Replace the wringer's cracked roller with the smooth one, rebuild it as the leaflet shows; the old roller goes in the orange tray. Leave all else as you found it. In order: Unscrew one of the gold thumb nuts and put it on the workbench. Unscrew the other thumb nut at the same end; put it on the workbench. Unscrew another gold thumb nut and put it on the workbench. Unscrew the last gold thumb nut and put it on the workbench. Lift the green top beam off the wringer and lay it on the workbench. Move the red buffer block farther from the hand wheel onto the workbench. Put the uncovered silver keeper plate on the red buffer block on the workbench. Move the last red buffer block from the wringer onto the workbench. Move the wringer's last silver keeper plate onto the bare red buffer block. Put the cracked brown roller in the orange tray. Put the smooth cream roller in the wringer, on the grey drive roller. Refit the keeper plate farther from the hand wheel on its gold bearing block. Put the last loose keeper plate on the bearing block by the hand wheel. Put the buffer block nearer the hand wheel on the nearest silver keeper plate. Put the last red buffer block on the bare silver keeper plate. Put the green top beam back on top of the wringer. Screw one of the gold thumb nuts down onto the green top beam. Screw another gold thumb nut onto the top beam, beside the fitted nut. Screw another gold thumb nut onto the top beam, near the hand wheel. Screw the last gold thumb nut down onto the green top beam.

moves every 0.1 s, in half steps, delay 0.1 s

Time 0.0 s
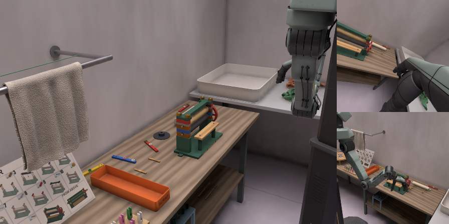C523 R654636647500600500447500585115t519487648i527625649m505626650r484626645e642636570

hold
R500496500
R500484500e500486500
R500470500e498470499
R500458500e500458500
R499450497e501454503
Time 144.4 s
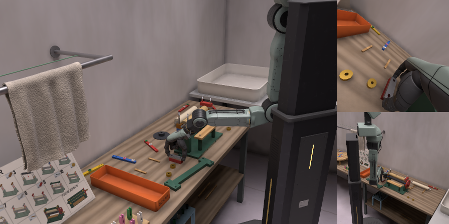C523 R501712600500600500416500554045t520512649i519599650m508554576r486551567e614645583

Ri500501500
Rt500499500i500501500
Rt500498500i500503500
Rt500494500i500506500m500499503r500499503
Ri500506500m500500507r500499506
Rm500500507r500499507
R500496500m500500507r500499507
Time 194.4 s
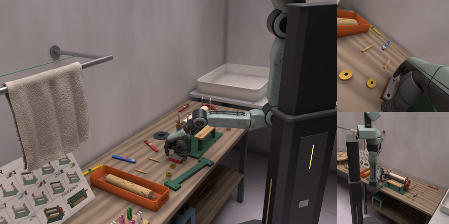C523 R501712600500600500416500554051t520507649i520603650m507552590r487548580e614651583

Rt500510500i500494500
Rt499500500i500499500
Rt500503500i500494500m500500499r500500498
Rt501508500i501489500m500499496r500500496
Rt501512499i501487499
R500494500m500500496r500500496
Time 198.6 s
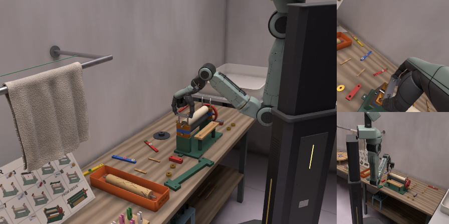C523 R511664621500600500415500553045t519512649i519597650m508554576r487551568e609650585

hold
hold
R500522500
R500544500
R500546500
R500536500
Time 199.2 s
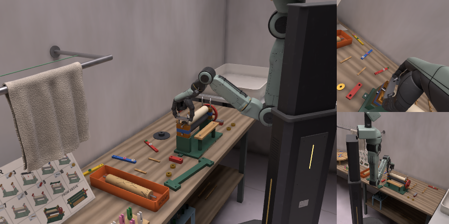C523 R511669621500600500415500553045t519512649i519597650m508554576r487551568e611651584

R500522500
R500510500
hold
hold
hold
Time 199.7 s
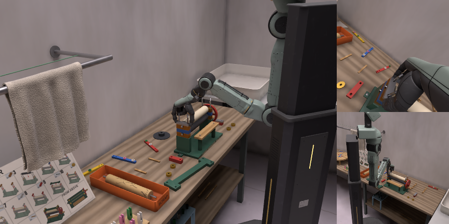C523 R511674621500600500415500553045t519512649i519597650m508554576r487551567e614651583

R501502498t500507500i501493500
Rt500501500i500499500
Rt500499500i500501500
R500500500
Rt500499500i500501500
Rt500499500
Rt500495500i500505500m500500501r500500501
Rt500493500i500508500m500500503r500498506
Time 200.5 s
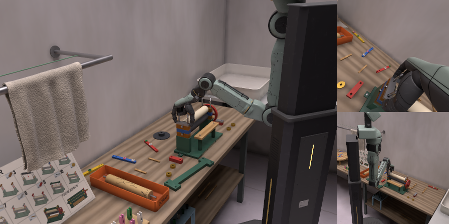C523 R511674621500600500415500553050t519508649i519601650m508554576r487551568e614651583

Rt500491500i500510500m500499510r500499506
R500494500i500508500r500499507
R500470500m499500512r500499506
R502446505m499500510r500499505
R515438524m500500505r500499503
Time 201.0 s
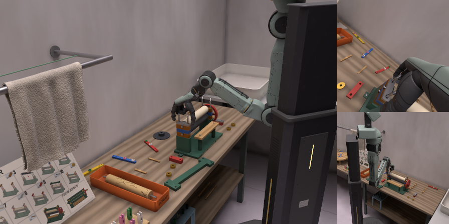C523 R512668622500600500415500553064t519499649i519612650m507553592r487549578e612651584

R530446547i501500500m500500499
R548468569m500500497
R560486584
R564496590
R563500592
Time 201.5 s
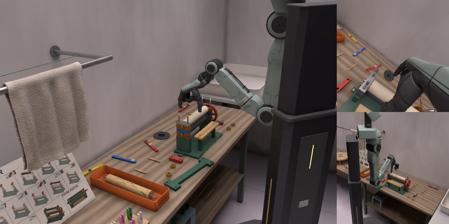C523 R525660641499600499415500553064t519499649i520612650m508553590r487548579e610650586

R563502594
R564500596
R566500597
R570500603
R573504606
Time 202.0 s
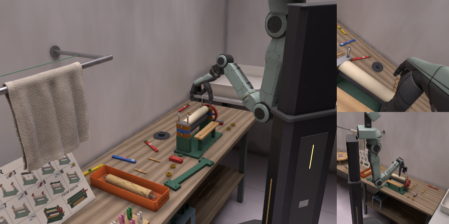C523 R543660668499600499415500553064t519499649i520612650m508553590r487548579e608650594

R574512610
R575522608
R572540603
R566560597
R556582583
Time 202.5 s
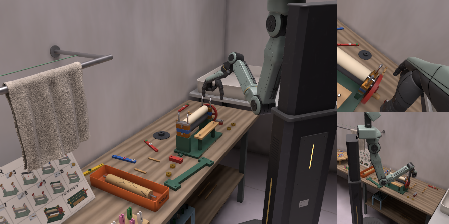C523 R563669697499600499415500553064t519499649i520612650m508553590r487548579e609647609

R544602568
R532618549
R521624532
R511614517
R504592506
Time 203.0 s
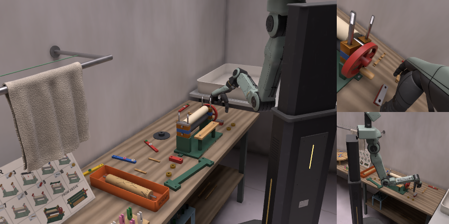C523 R571699709499600498415500553064t519499649i520612650m508553590r487548579e611646613

R500556500503502499500
R497520497
R497502497503500499500
hold
Rt500502500i500499500
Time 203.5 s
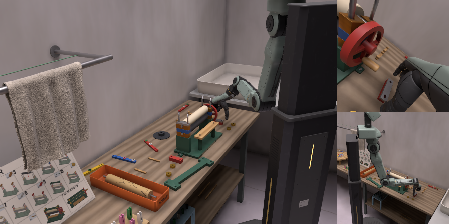C523 R571707709500600500416500554064t519499649i520612650m508553590r487548579e611646612

R498512499t500506500i500496500
R498524499i500496500
R500524500m500500499
R500518500t500507500i500493500m500500497r500500498
R500512500t500501500i500499500m501500500r500500501
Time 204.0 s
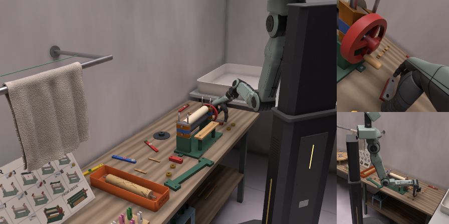C523 R571711709500600500416500554056t519505649i520608650m508553589r487548579e611646613

Rt500499500m500500501r500500501
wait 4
R501500498
hold
hold
hold
Rt500504500i500498500
Rt500507500i500494500
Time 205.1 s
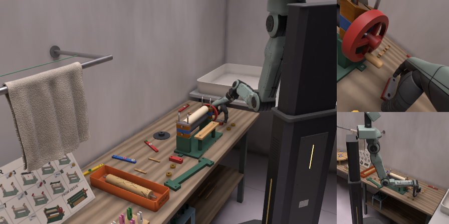C523 R571712709500600500416500554054t519506649i520607650m508553590r487548580e611646613

Rt500510500i500491500
Rt500510500i500490500
Rt500499500i499500500
Rt500503500i500496500m500500499r500500499
Rt500509500i501491500m500500496r500500496
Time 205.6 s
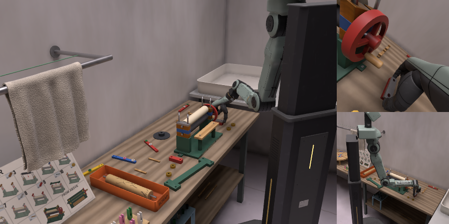C523 R571712709500600500416500554046t519512649i519601650m508553589r487548580e611646613

Rt501513499i502487499
R500482500m500500496r500500496
R500446500t501514499i501487499m500500496r500500497
R499408497r500500497
R494380492m501500496r500500497
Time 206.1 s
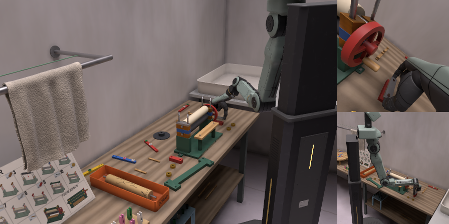C523 R571701709500600500416500554043t520513649i520599650m508553583r487548574e611646612

R490366486m501500496r500501497
R484364480
R474370466m500500497r500501497
R459380448
R446402429m500501497r500501498
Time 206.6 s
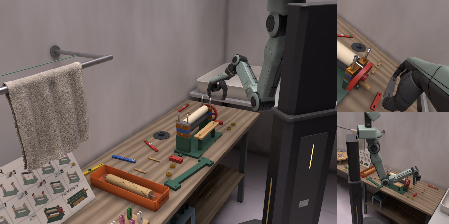C523 R567669703500600501416500554044t519513649i520599650m508553578r487550569e609646613

R432436409
R428468403r500502499
R435488412
R454498437
R478500471
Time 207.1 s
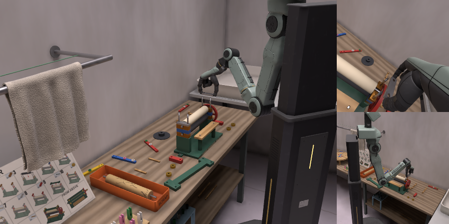C523 R550657680501600501416500554044t519513649i520599650m508554575r487552568e606648604

hold
hold
hold
hold
R498500499
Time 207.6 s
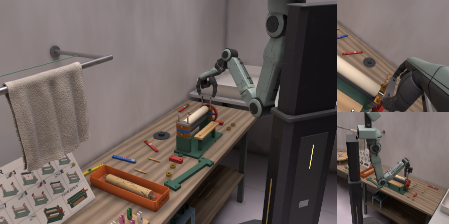C523 R548657678500600500416500554044t519513649i520599650m508554575r487552567e606648602

R498502499
R500504500
R500504500
R501504498
R503504499
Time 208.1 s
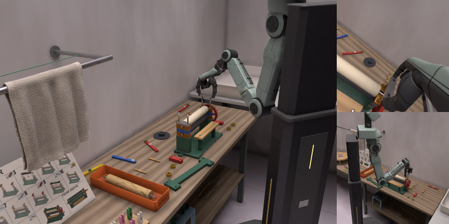C523 R548658678500600500416500554044t519513649i520599650m508554575r487552567e606649601

R500504500
R497502501
R497504501
R500504500
hold
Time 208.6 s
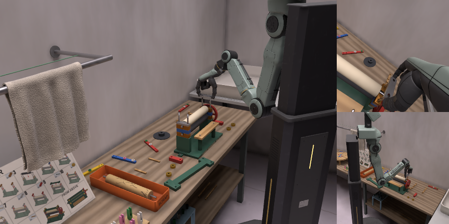C523 R548659678500600500416500554044t519513649i520599650m508554575r487552567e606649601

hold
hold
R500516500
R500532500
R503524499
R502506501
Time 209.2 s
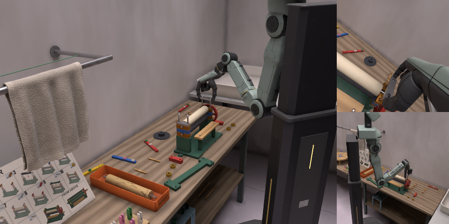C523 R548664678500600500416500553044t519513649i520599650m508554575r487552567e607649598

hold
hold
R500522500
R500544500
R501548498
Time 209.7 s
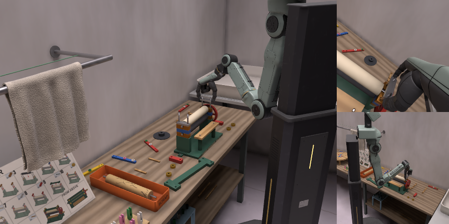C523 R548667678500600500416500554044t520513649i520599650m508554575r487552567e608650596

R500536500
R500522500
R500510500
R501504498
hold
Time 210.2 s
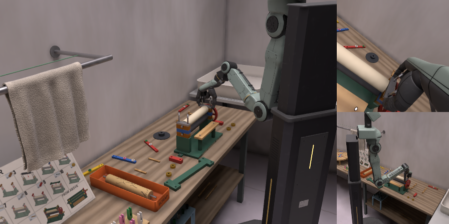C523 R548674678500600500416500554044t520513649i520599650m509554575r487552567e609650594

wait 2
R500502500t500507500i500494500
Rt501500500i500499500
Rt500499500i500501500
R500500500
Rt500499500i500501500
Ri500501500
Rt500495500i500505500m500500501r500500501
Rt500492500i500508500m500500503r500498505
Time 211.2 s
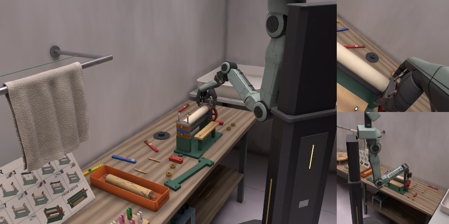C523 R548674678500600500416500554048t520511649i519602650m509554575r487552567e609650594

Rt500490500i500510500m499499511r500497508
R500496500r500497508
R500474500t500496500i500503500m500500508r500499506
R501452503m500500505r500500504
R510456514
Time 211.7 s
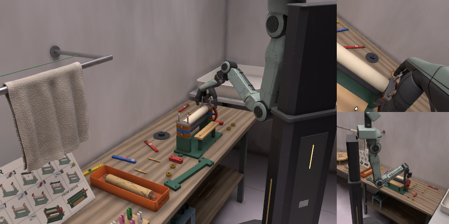C523 R548671678500600500416500554064t520500649i519613650m508553588r487548578e608650596

R523474531
R542496557
R555514578
R563538587
R563560587
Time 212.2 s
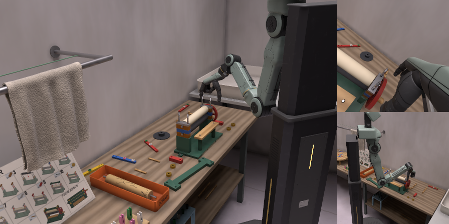C523 R558668692500600500415500553064t520499649i519613650m508553590r487549579e608647607

R553584573
R542602557
R529616538
R519618524
R509606511
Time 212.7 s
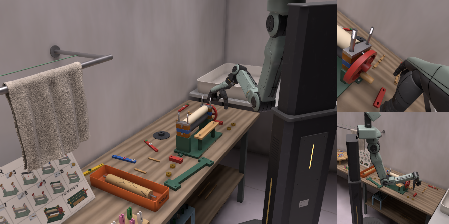C523 R570691708500600499415500553064t520499649i519613650m508553590r487549579e610646613

R502582505
R500546500
R501516498
hold
hold
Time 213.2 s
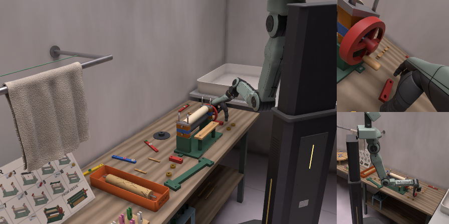C523 R571709710500600499416500553064t520499649i519613650m508553590r487549579e611646613

R498514499t500501500i500499500
R498530499t500505500i500495500
R498532499
R500522500t499500500i500499500
R500512500t500504500i501496500m500500498r500500499
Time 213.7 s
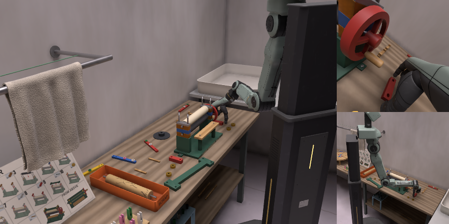C523 R571714709500600500416500553058t520503649i519609650m508553590r487549579e610646613

Rt500501500i500499500m500500499r500500501
Rt500502500i500498500
Ri500501500m500500501r500500501
Rt500501500i500498500
Rt500504500i500495500
Rt500508500i500492500
Rt500510500i500490500
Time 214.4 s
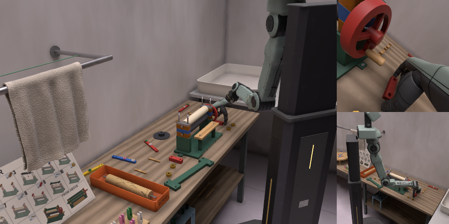C523 R571716709500600500416500554053t520506649i520604650m508553590r487549580e610646613

Rt500511500i500495500
Rt500501500i500498500
Rt501506500i501491500m500500497r500500497
Rt501512499i502484499m500500496r500500496
R500494500t501516499i502483499m500500496
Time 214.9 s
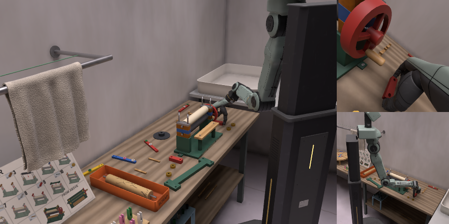C523 R571716709500600500416500554045t520512649i520599650m508553589r487549579e610646613

R500466500t500518498i501482498m500500496r500500497
R500434500m500500496r500500497
R499404497m500500496r500500497
R496388492m500500496r500500497
R491380489m500500496r500501497
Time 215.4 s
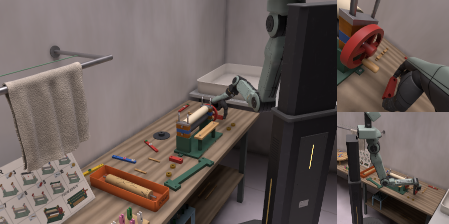C523 R571699709500600500416500554044t519512649i519598650m508553581r487549573e610646612

R487380483
R481382476m500501497r500501497
R474386466
R462396451
R451410434r500501498
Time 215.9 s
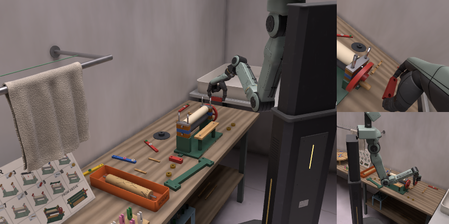C523 R566667702500600501416500554044t519512649i519598650m508554576r487550569e608646613

R441438420
R435466412
R440486418
R455496436
R474500466
